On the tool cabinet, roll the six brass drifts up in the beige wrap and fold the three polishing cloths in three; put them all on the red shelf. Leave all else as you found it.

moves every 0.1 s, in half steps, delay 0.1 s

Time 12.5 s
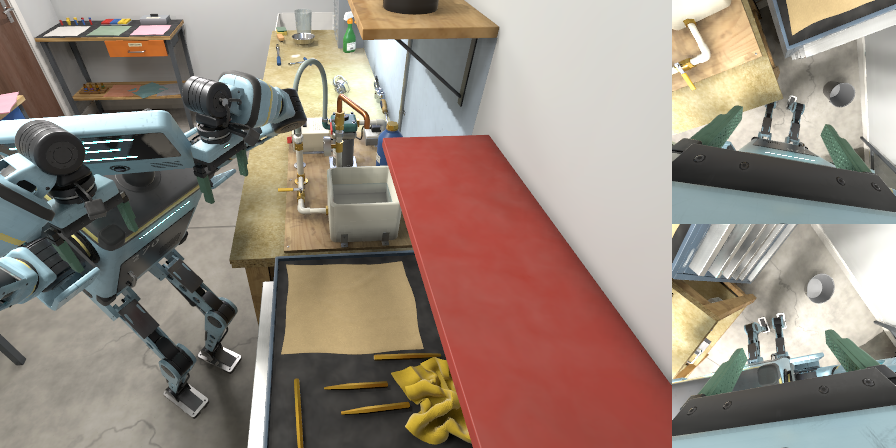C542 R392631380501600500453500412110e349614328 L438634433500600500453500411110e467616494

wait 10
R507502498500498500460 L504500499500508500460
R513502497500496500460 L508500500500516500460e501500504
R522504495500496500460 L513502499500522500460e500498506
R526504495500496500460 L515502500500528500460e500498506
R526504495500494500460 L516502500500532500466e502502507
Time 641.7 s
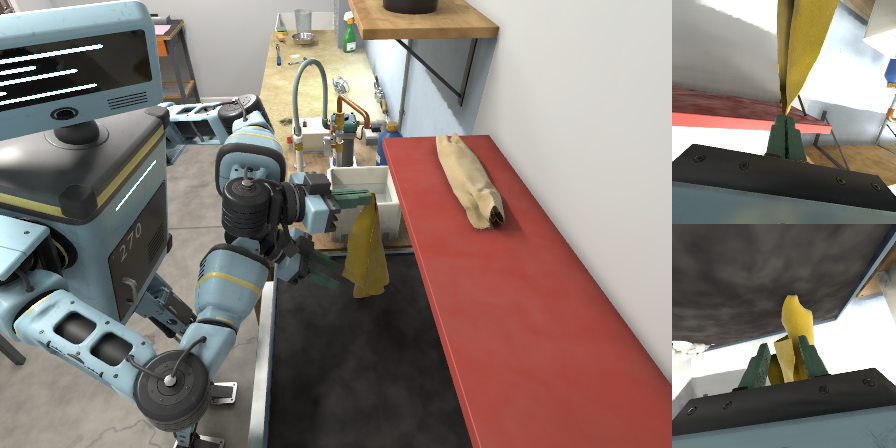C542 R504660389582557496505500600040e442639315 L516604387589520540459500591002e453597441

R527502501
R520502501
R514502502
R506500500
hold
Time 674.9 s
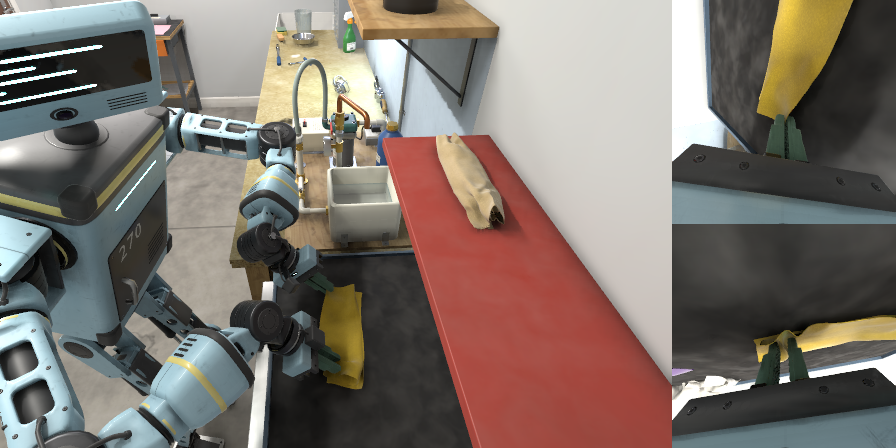C542 R503683350564576504493500600012e420637286 L498681396567574505426567494002e463629469

hold
hold
R499508504499500502494
R500508508499500502494
R499508510
R498508506502500501495
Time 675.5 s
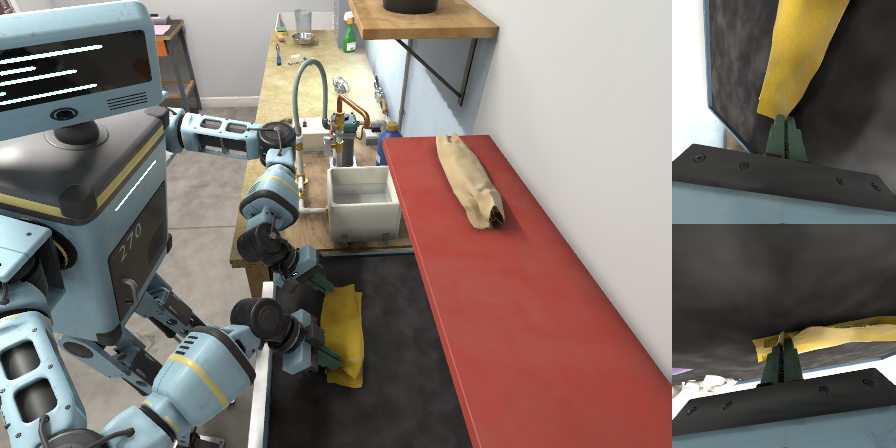C542 R503683351564576504493501600003e421637287 L498681396567574505426567494002e463629469

hold
hold
hold
R499508498499500502530
R500508492
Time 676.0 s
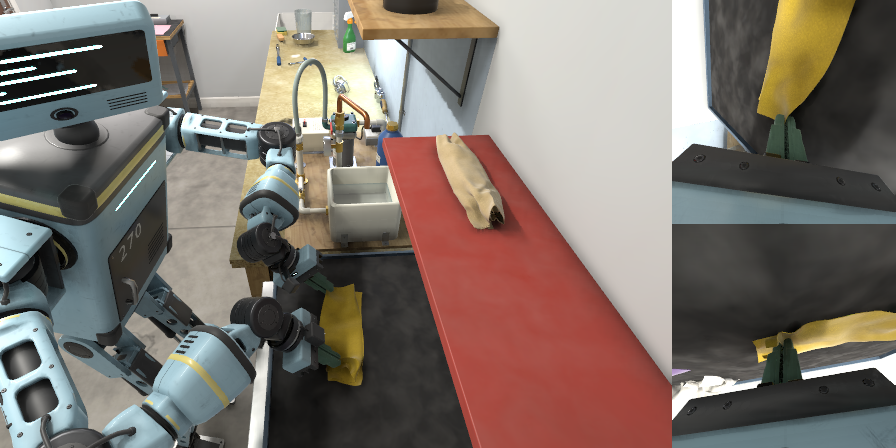C542 R502683351565576504493500600010e421638287 L498681396567574505426567494002e463629469

R500506485
R501508482
R500508485
R500508492
hold
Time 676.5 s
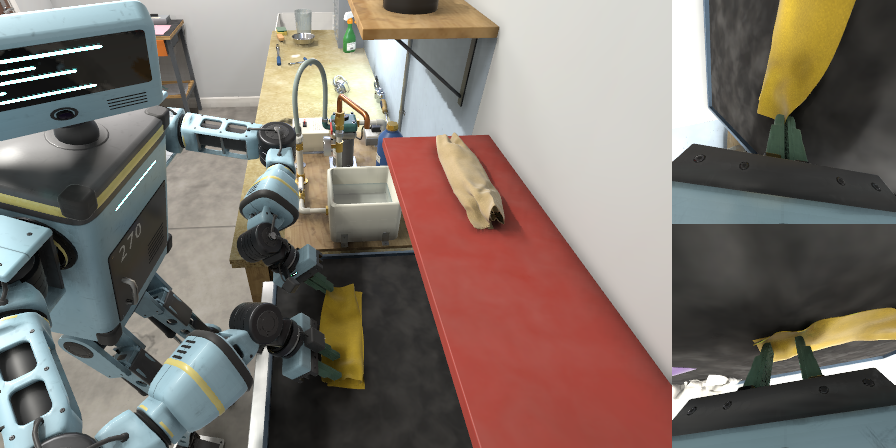C542 R503683348565576504493500600031e419637285 L498681396567574505426567494002e463629469

hold
R501502498499500502506
R499502496
R501498496499500502500
R499494496501500502500
R500492492
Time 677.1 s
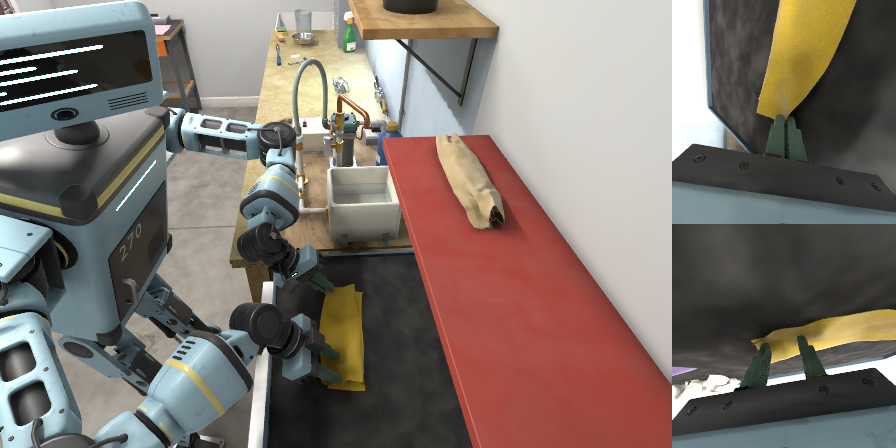C542 R503682348564577504493500600037e419637285 L498681396567574505426567494002e463629469

R501494490504500501500
R501496490
R498498491502500501500
R500500494502500501500
R499500496
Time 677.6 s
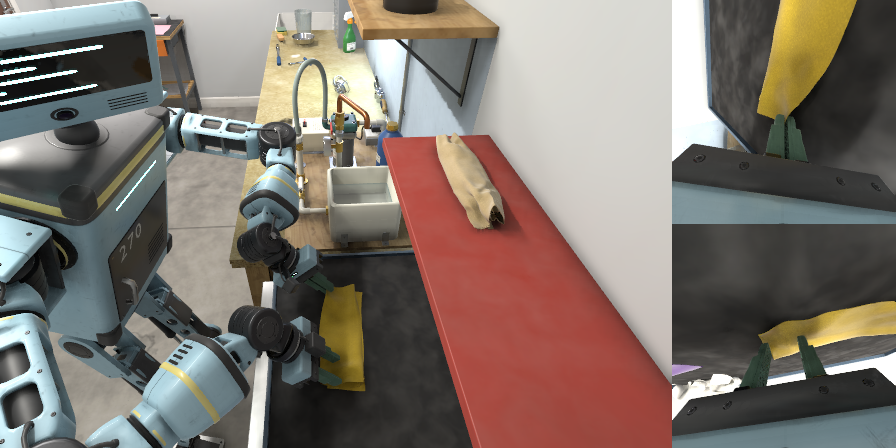C542 R502681345563577506493498600037e417636283 L498681396567574505426567494002e463628469

hold
hold
hold
R500504500502500499500
R499506498
hold
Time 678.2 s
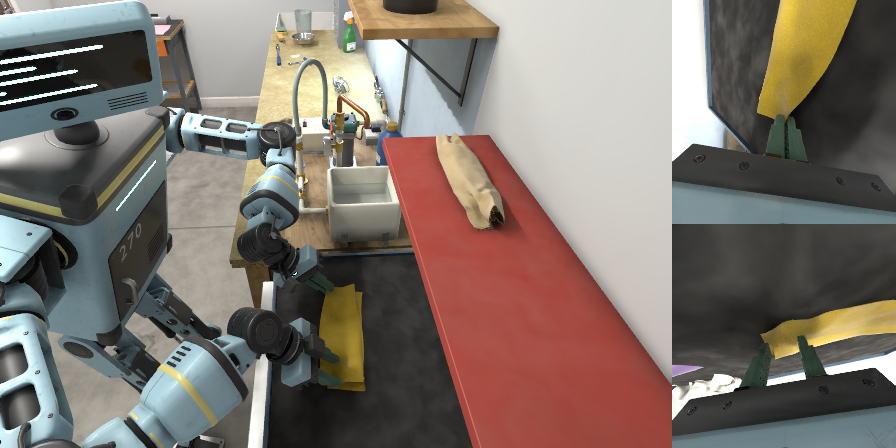C542 R502681345564577507493496600037e416636282 L498681396567574505426567494002e463629469

hold
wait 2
R500504500
R500506500
hold
R500504500
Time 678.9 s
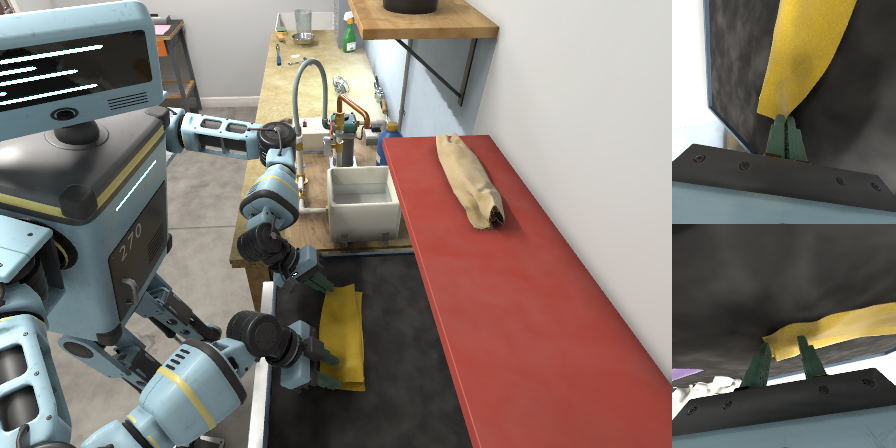C542 R502682344564577507493496600037e415636282 L498681396567574505426567494002e463629469

R500506500
R500506500
R500500500
hold
hold
hold
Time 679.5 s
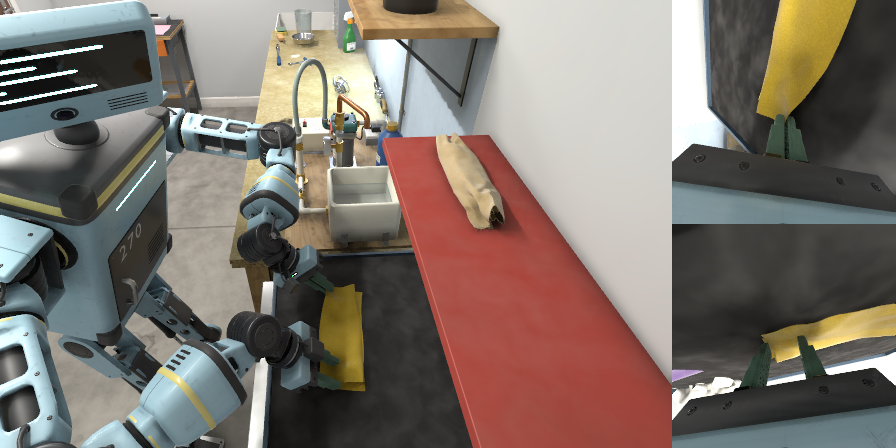C542 R502683344564577507493496600037e415637282 L498682396567574505426567494002e463629469

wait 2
R500500500500500500495
R499502502
R499506504
R499508504 L500500500
R499508502500498500500
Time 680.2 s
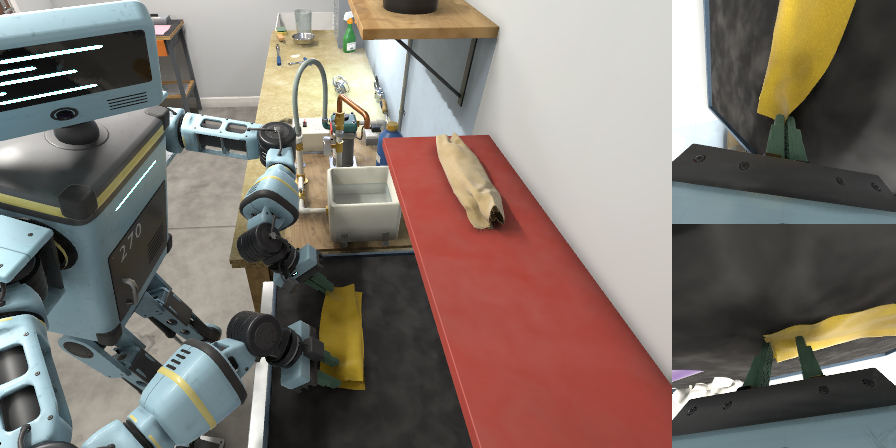C542 R502683345564576507493497600033e416637283 L498681396567574505426567494002e463628469

hold
hold
R499508502502500501494
R499508504
R498508506
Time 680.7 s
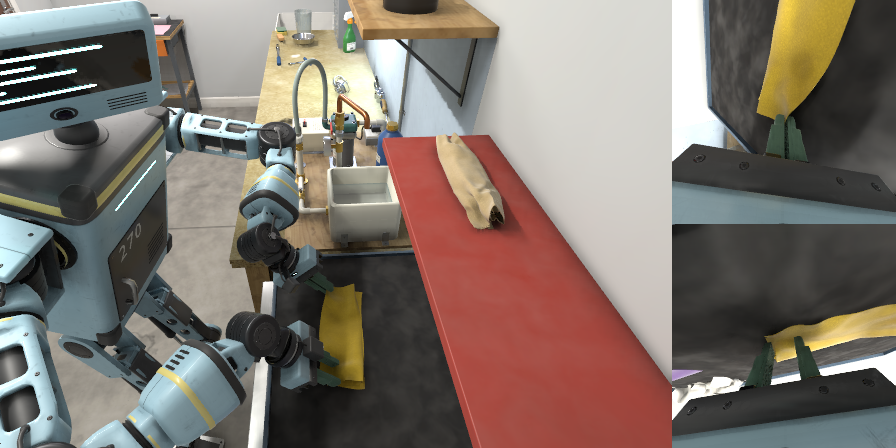C542 R502683345565576508493496600027e415637283 L498682396567574505426567494002e463629469

R499508504499500502500
hold
R499508502
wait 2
R499508502501500502492
R499508504
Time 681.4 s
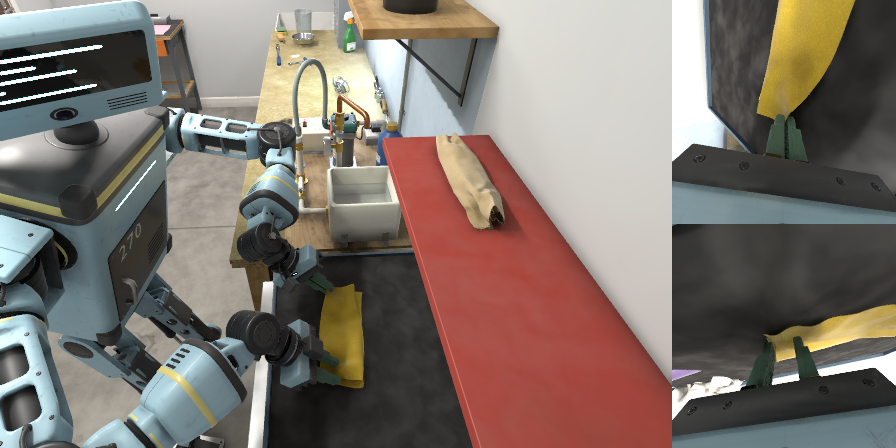C542 R502683345565576507493497600026e416637283 L498681396567574505426567494002e463629469

R498508506
hold
R499506502
R499506502
hold
R499506502501500502504
hold
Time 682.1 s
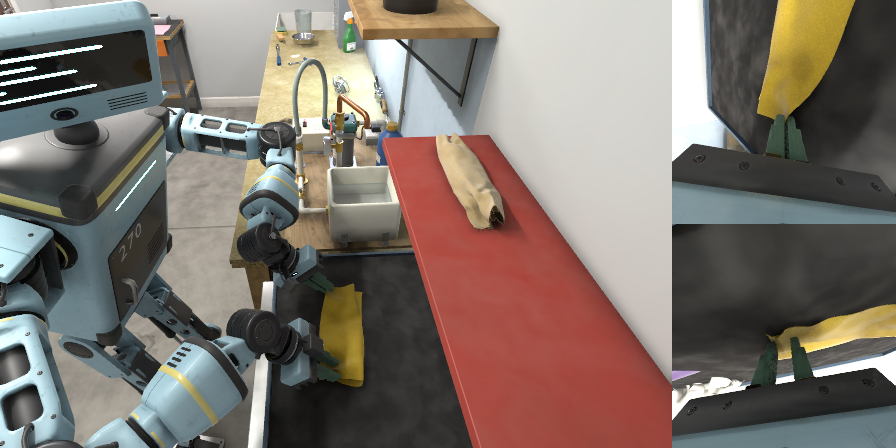C542 R502683346564576507493496600020e416637283 L498681396567574505426567494002e463629469

hold
R501506498500500500496
hold
hold
hold
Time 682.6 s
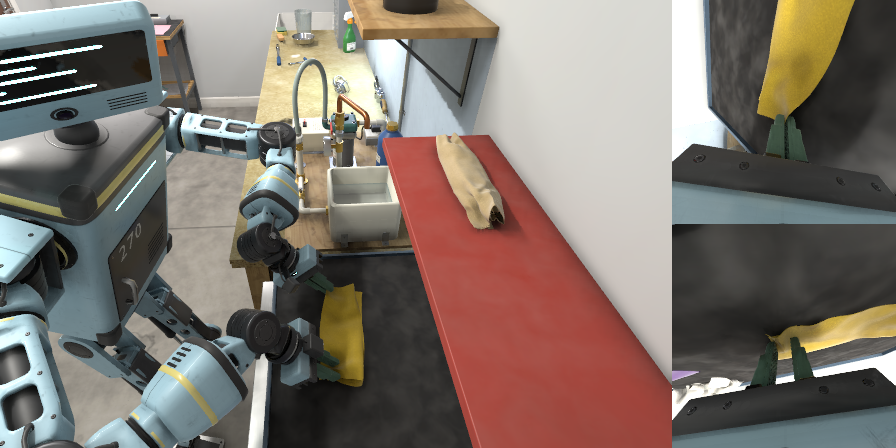C542 R502683346564576507493496600019e416637283 L498681396567574505426567494002e463629469

R500508500499500502493
R499508504
hold
R499508504
hold
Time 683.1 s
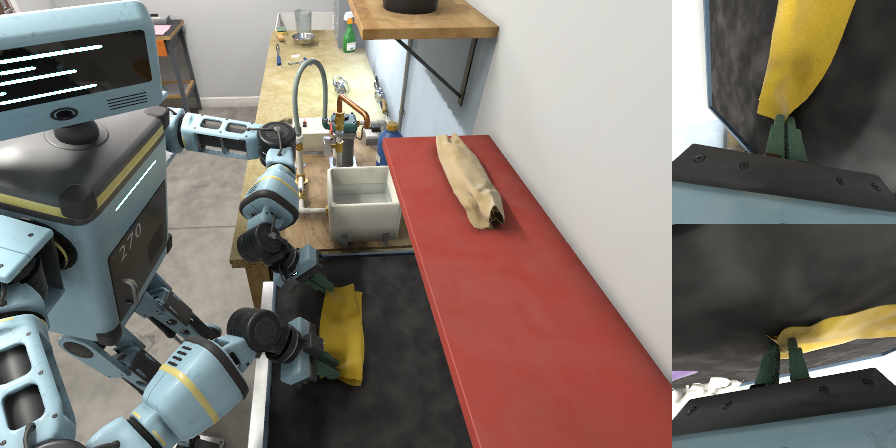C542 R502683347564576507493497600013e417638284 L498681396567574505426567494002e463629469

hold
R499508502501500502494
R498508506501500502494
R499508510500500500495
hold
R499508504
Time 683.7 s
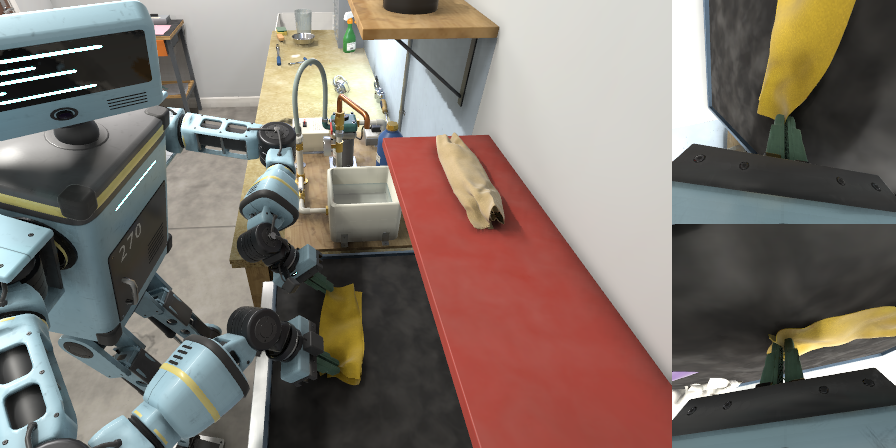C542 R502683348565576507493496600003e417638284 L498681396567574505426567494002e463629469

hold
hold
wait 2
R500496500 L502490501501500498500
R502486501498498501500 L504478501
R506470500496498499495 L506468502501500496500
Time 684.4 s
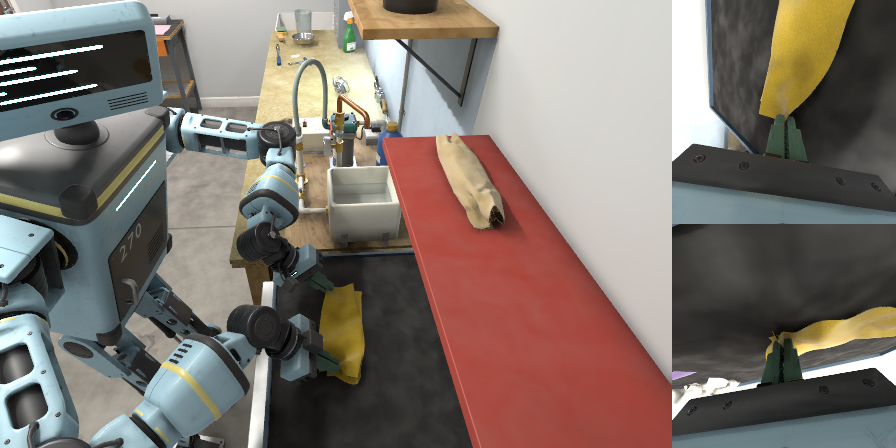C542 R502681348564576507493497600002e418637284 L499679396567574505426568495002e463627470

R506460500497500497500 L506462502501500496500
R506456500497500495500 L506458500502500494500
R506454500498500493500 L506456500500500492500
R506454500500500492500 L506454500500500492500
R506454500501500490500 L506454502500500492500
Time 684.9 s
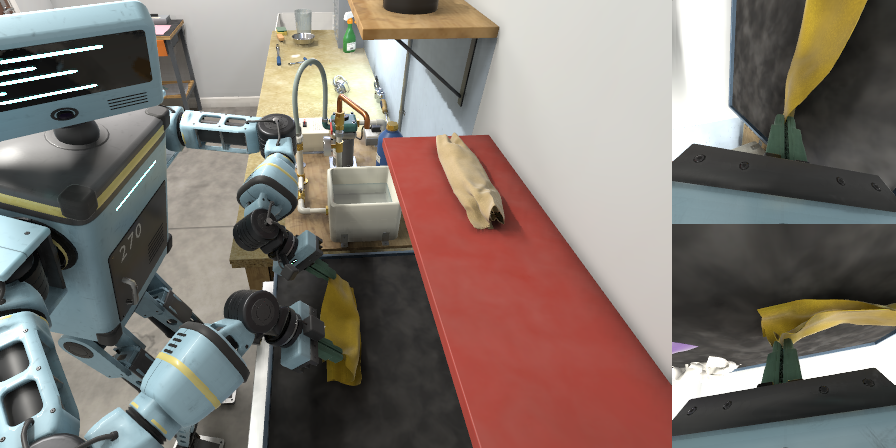C542 R504669348568573506492500600002e418634284 L500668396572569505431572495002e463622470

R508454500501500490500 L506454502501500490500
R508456500501500490500e501480496 L506456502501500490500e501470498
R506460500500500492500 L506460500501500490500
R504464501500500492500 L504468499502500492500
R504474501 L504476499502500494500
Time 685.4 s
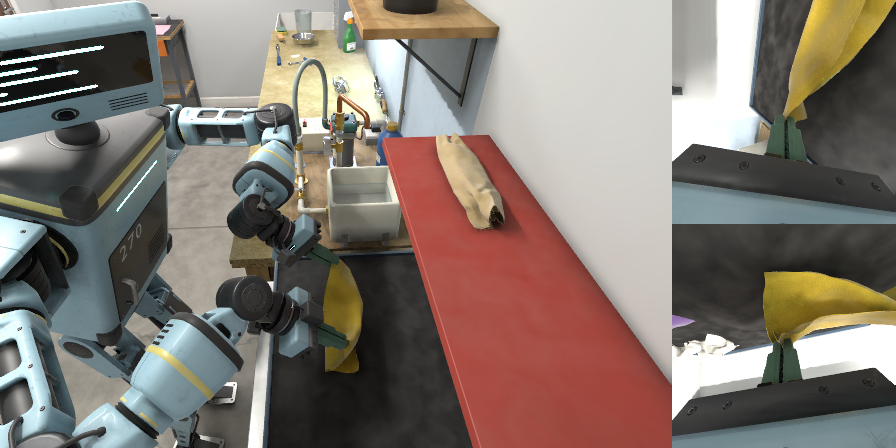C542 R505658348574567506492500600002e418630283 L502656396578563505437578496002e464615470

R504482499501500496500 L504482501
L502490501
hold
hold
hold
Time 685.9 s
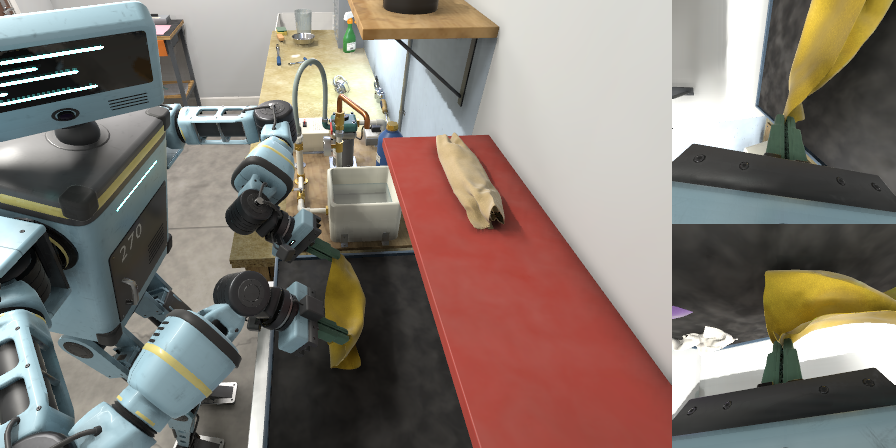C542 R506655348576565506492500600002e418629283 L502654396578562506438579496002e463614470

R500500500
hold
hold
R501484498 L500486500499500498500
R501466498499500498500 L501468498499500496500
R501452496 L503452497501500496500
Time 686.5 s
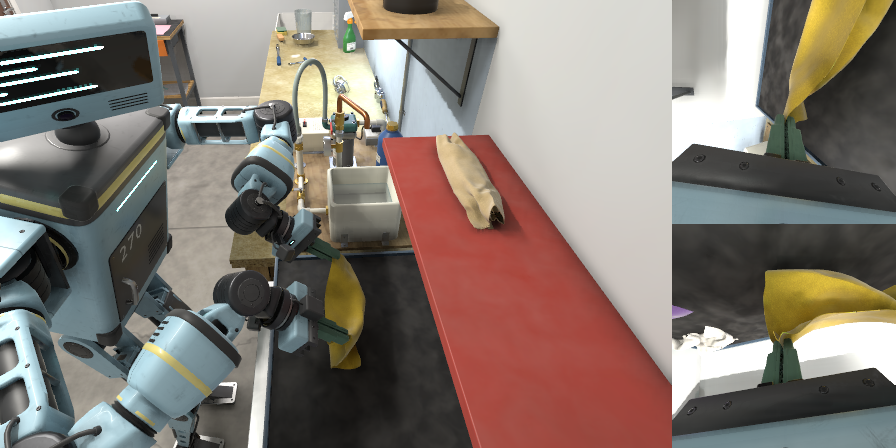C542 R506653348576565506492500600002e418628283 L502651396579561505439579496002e463612470

R501444496501502498500 L503444497501500496500
R503436495501502496500 L503436497500500494500
R503432495499500496500 L501436496e493460494
R503430495499500496500 L502434494501498496500
R503432495e503466503 L503432495500498494500
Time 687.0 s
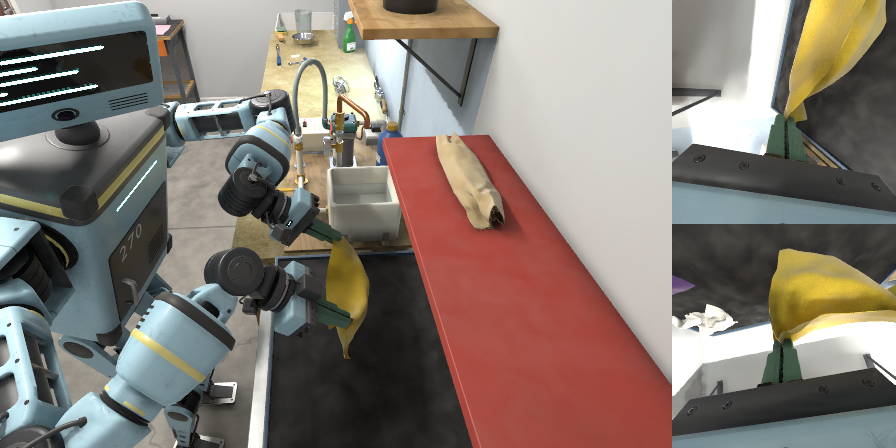C542 R506636347578562505493500600002e419621283 L503635395581558506442582496002e462603469

R503432495501500496500 L503434495500500494500
R503430495 L503434497500500494500
R503434495499502496500 L503436497502500494500
R503432495499502496500 L503432495502500494500
R506432493501500496500 L506432493502500494500
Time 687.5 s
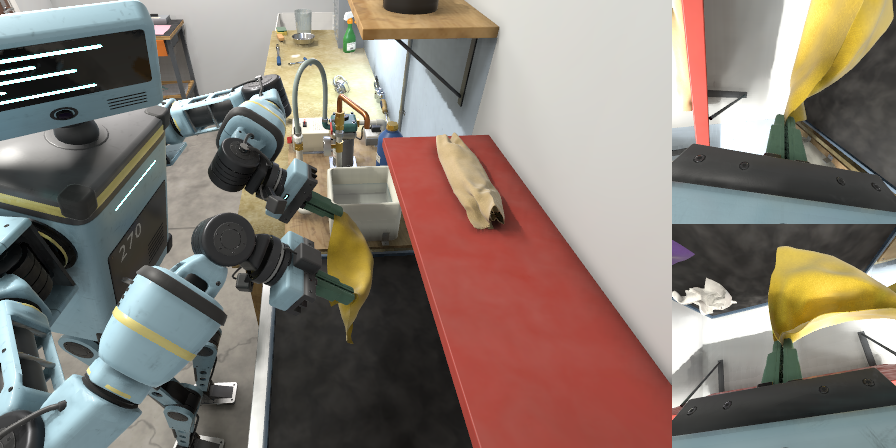C542 R507618345580560505494500600002e421614285 L503617394584554506447584496002e459594467

R508432494 L508434494500500494500
R510432494499500498500 L510434494499500496500
R512432493499500498500e509464513 L512434495499500496500
R512432493 L512434493501500496500e483464487
R512434493501500496500 L510434492502500494500
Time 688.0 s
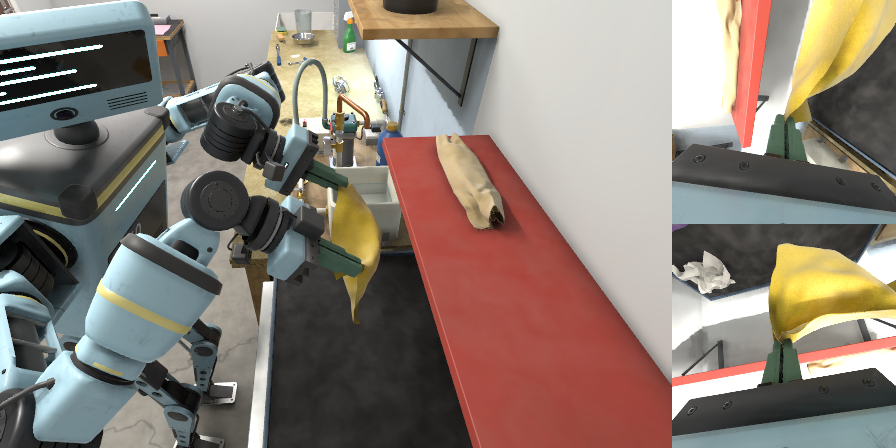C542 R509599344581558505493501600002e423605288 L506599392586550506450586496002e456586464

R512430493 L510430492500500494500
R514436493 L514436493499500496500
R520436495 L520436495500500494500
R526440495499500498500 L524442494
R529448493 L528450495502500494500
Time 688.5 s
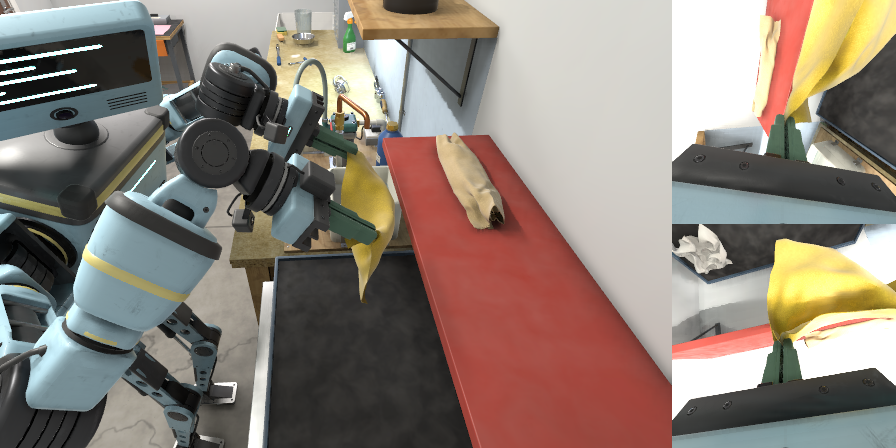C542 R514581342582557506493500600002e427597294 L510581391588546507454589496002e451579459

R528458495 L528462495502500494500
R523470498 L523472498
R517480498 L517480498499502496500
R508490500 L508488500
L504496501
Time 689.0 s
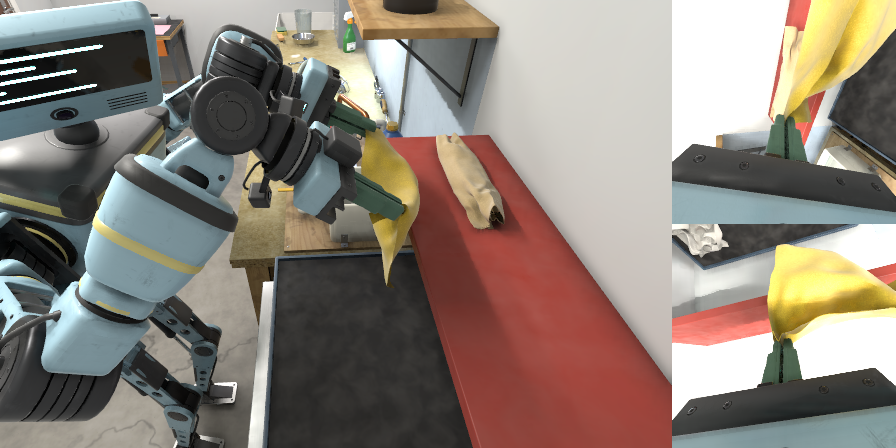C542 R520572341583556505493501600002e430592300 L516572390590543506457590497002e449577456

hold
R501500498
hold
hold
hold
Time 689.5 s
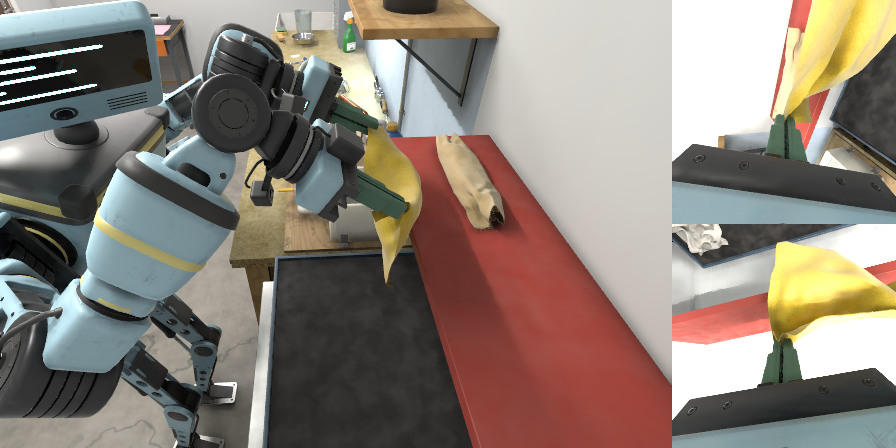C542 R520572341583556505493501600002e430592300 L516572390590543506457590496002e449577456

R498514501 L496516501501500502500
R493532504501500502500 L493532502501500504500
R491548504501500504500 L491546504498498506500e510512515
R488554505501500504500 L488554505498498506500
R486560507501500504500 L488560507500500506500
R485562509499500504500 L486564507500500508500
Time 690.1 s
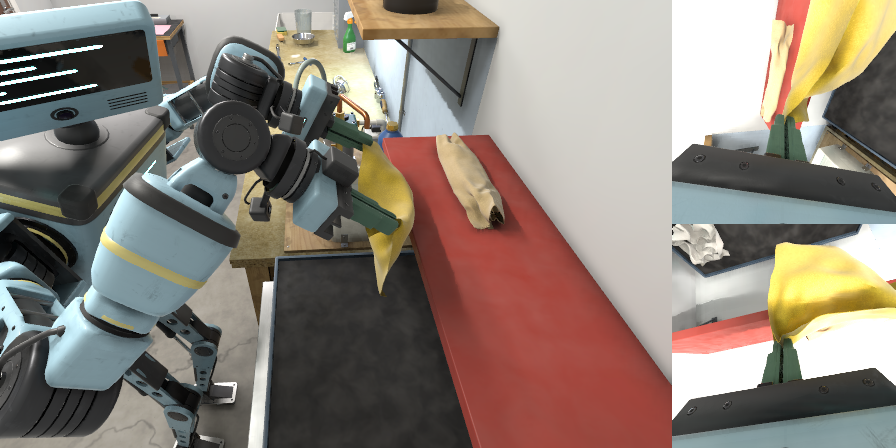C542 R518582342581558506493500600002e429599295 L514583391588547506453588496002e453581460

R486564507498500506500 L486564507500500508500
R486564507 L486564507500500508500
R488566507501500504500 L488566507500500508500
R490566508500500506500 L490566508500500508500e513524514
R492566506500500508500e493520488 L492566506500500508500
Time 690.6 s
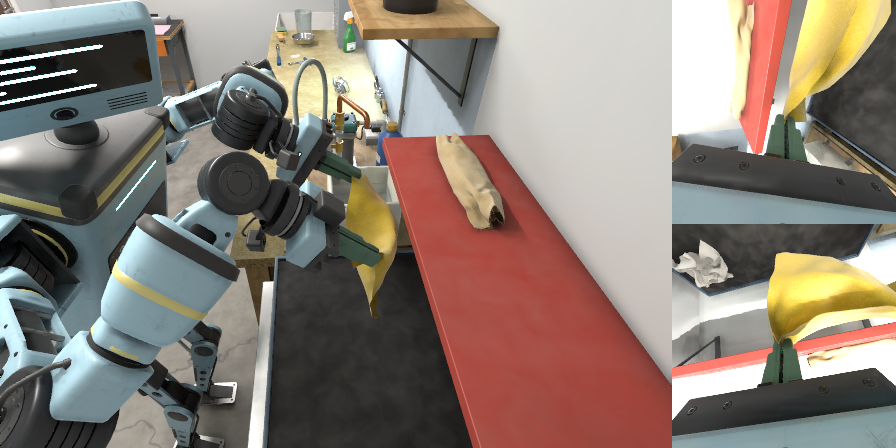C542 R514600344579561505494500600002e426607290 L510601392585553506447585496002e457589464

R494566507500498508500 L492566506500500508500
R496566507500498508500 L494566507500500508500
R496566507500500508500 L497566505499500510500
R496566507500500508500 L497566505499500510500
R497566505498500506500 L496566507500500508500
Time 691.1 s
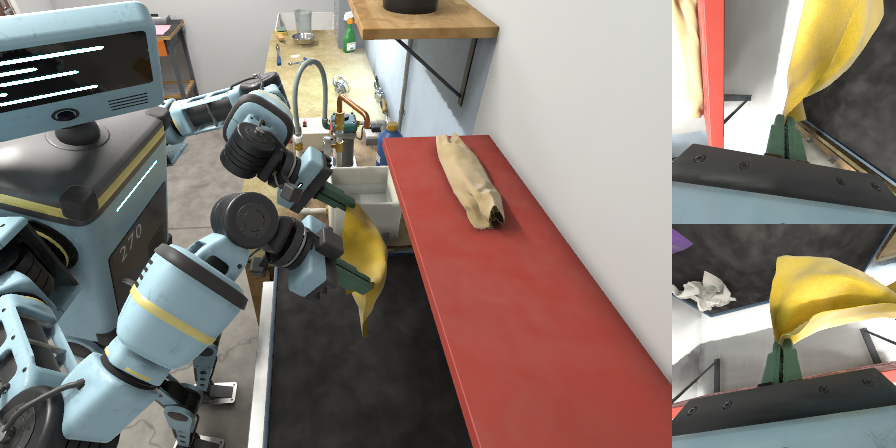C542 R513618346574567506493499600002e426613289 L509619394580560506440580496002e461598467

R494566507498500506500 L492566506500500508500
R488564505500500508500 L486564505500500508500e506526508
R479560503500500506500 L479560503498500506500
R471556501499500504500 L468556502
R463554500499500504500 L461552500
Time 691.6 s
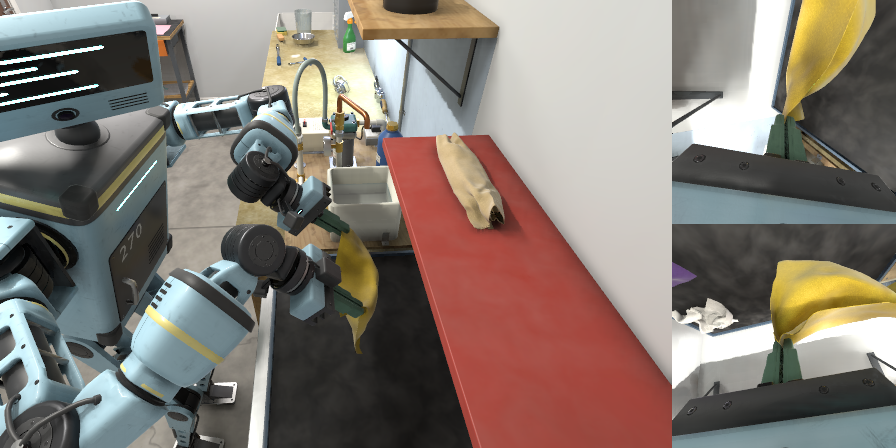C542 R509636347570571505493499600002e423620286 L505636395576564505436576495002e462606469

R459550499501500504500 L459548499
R459548499e474512481 L457548499
R459548499499500504500 L455550498
R457546499499500504500 L455548496
R457548499499500504500 L455548496e499518487
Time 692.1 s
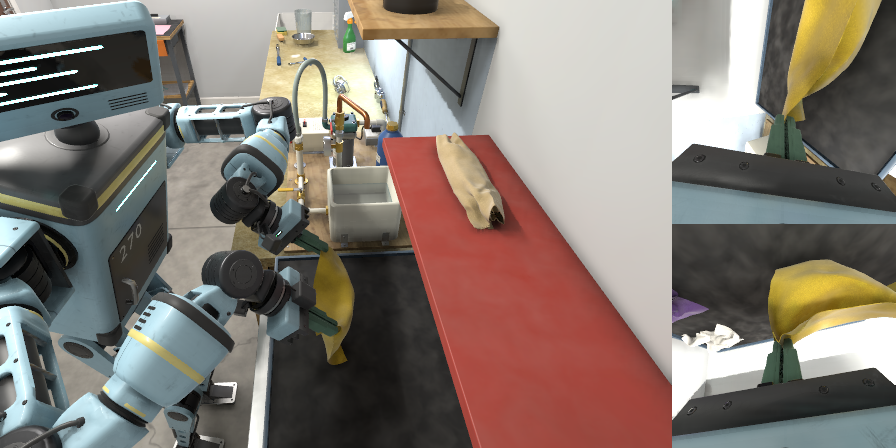C542 R498649347568573505493500600002e417625281 L493650395576564505436577495002e463613468

R457548497 L455548498e498498483
R457546499499500502500 L455546498e497492481
R455546498 L453546496500500500500e496488474
R457540497 L452542495501500498500e493476465
R457546497 L451544497501500496500e492482461
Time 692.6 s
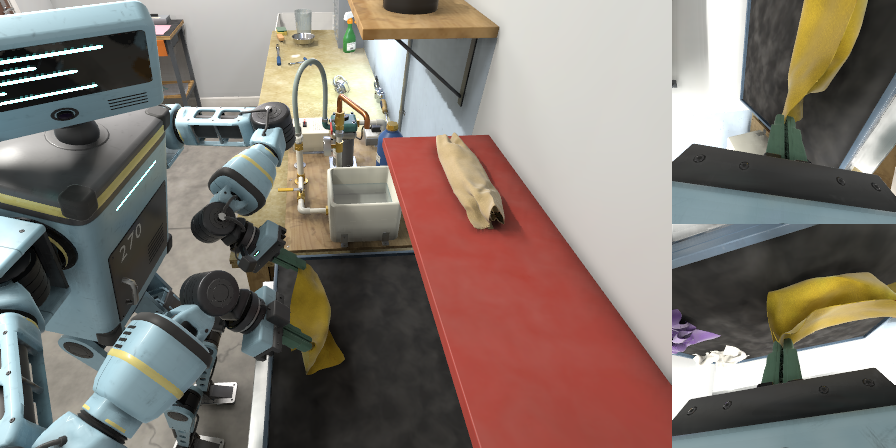C542 R486662347567574505493500600002e409629277 L481663394577564505437577495002e462611461

R457542497 L451542497501500496500e488486458
R455542498 L453542498501500496500e487492455
R455540496 L453540498501500496500e488508458
R459536497 L457534497501500496500e493522465
R466528497 L462528496501500496500e494524469
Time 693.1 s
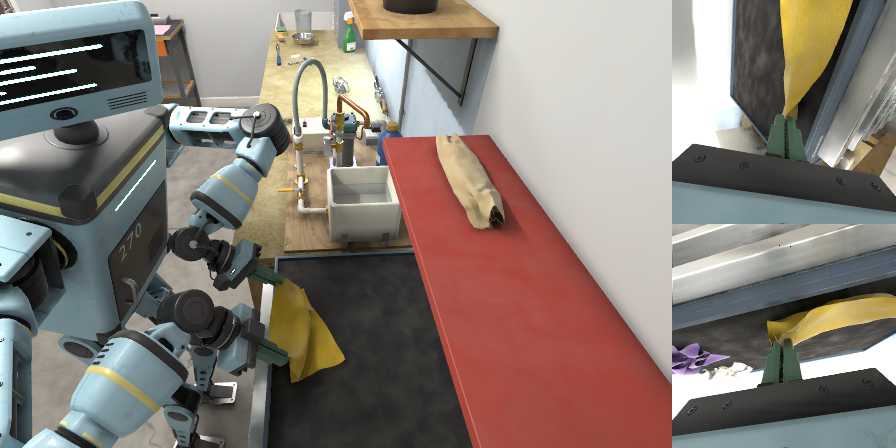C542 R475674346567574505493500600002e402633274 L468674393580560506440580496002e459611450

R473522499 L469520498e494518476
R480514499 L480514499501500498500
R490508499 L490508499
hold
hold
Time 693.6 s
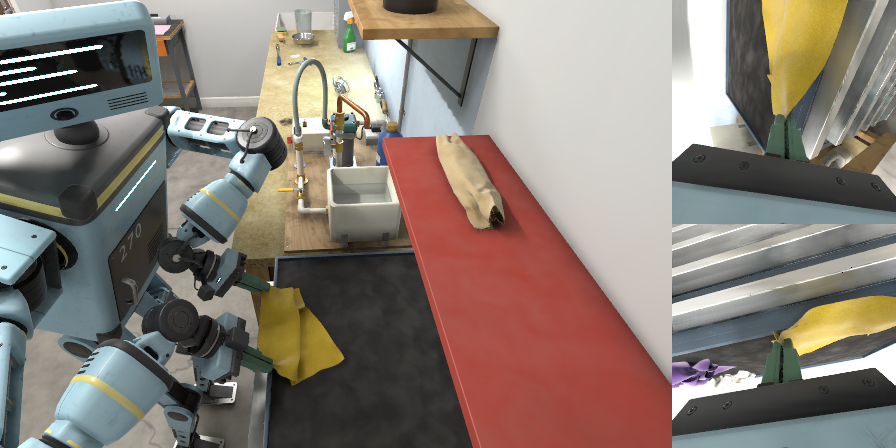C542 R469678345567574505493500600002e399634273 L462678393581558506442581496002e458614446

hold
hold
R501500498500500500532
R502500494
R501498490
R499498487
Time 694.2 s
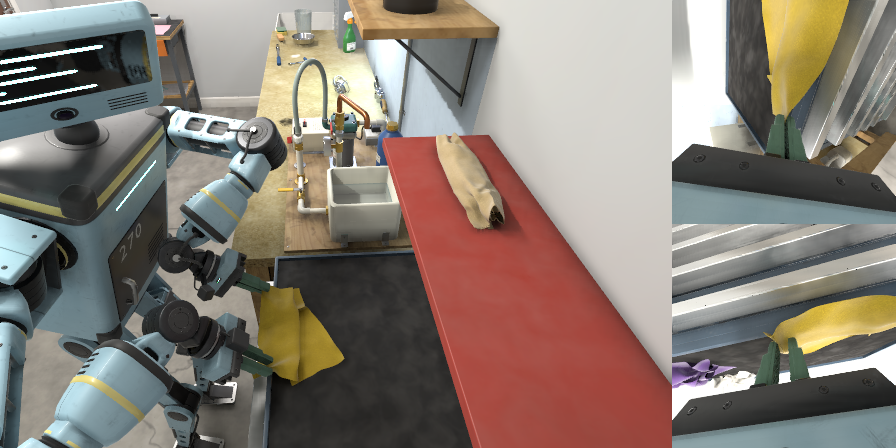C542 R469678345567574505493500600027e398633273 L462678393581558506442581496002e458614446

R499498487
R501500488
R501500490
hold
R501500498
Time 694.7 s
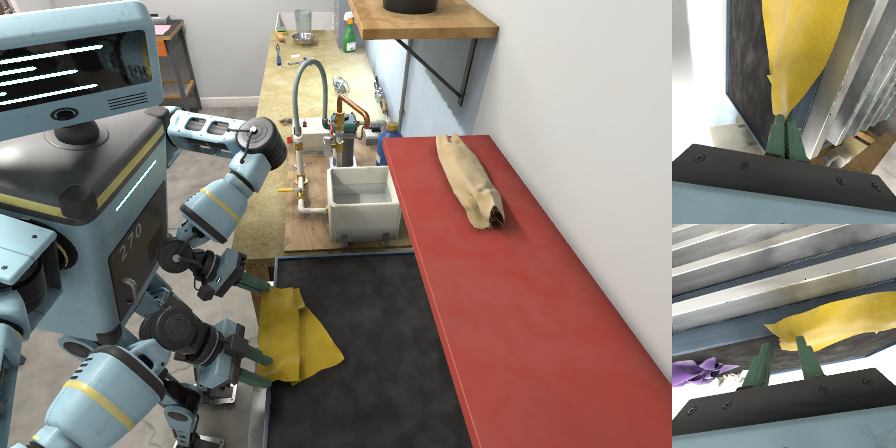C542 R469678341567574505493500600034e395632271 L462678393581558506442581496002e458614446

hold
hold
hold
R498496499496492499496
R496490499492484500500
R495486497489478501500
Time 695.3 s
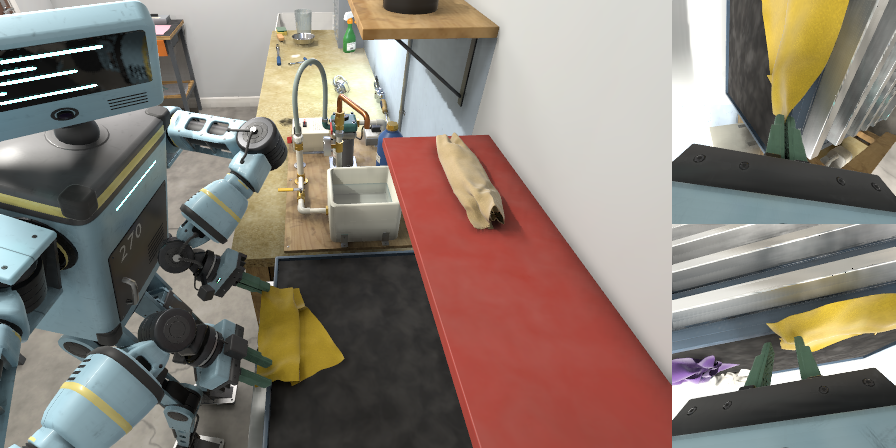C542 R469677341567574506489502599030e394632271 L462678393581558506442581496002e458614446

R493484496487474503500
R493484494485472502500
R493488496484470500500
R493494496482470497500
R495496497483470495500
